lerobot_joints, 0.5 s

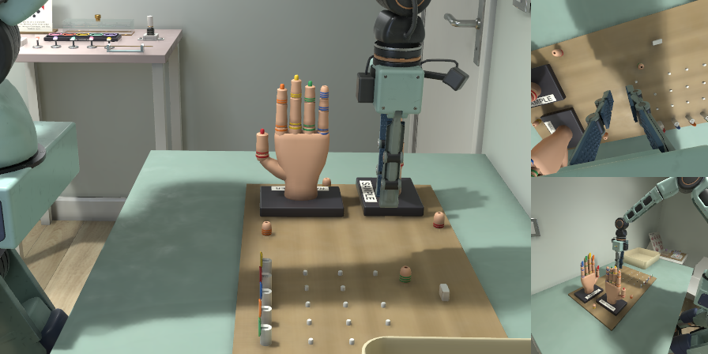R joints -14 39 0 91 1 51 9, 556 129 126, -1 0 -100, 7 -100 0, 28. Torso joints 354. Base. Camera 456 -952 546, -6 93 -35, 100 7 0
{"j1.pos": -13.7, "j2.pos": 39.4, "j3.pos": -0.2, "j4.pos": 90.7, "j5.pos": 0.5, "j6.pos": 50.6, "j7.pos": 9.4, "grip.pos": 20, "t1.pos": 353.9, "forward.pos": 0.0, "left.pos": 0.0, "turn_left.pos": 0.0}

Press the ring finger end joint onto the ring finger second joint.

{"j1.pos": -7.6, "j2.pos": 46.8, "j3.pos": -0.4, "j4.pos": 88.0, "j5.pos": 0.5, "j6.pos": 45.6, "j7.pos": 3.1, "grip.pos": 20, "t1.pos": 353.9, "forward.pos": -0.1, "left.pos": -0.1, "turn_left.pos": 0.0}
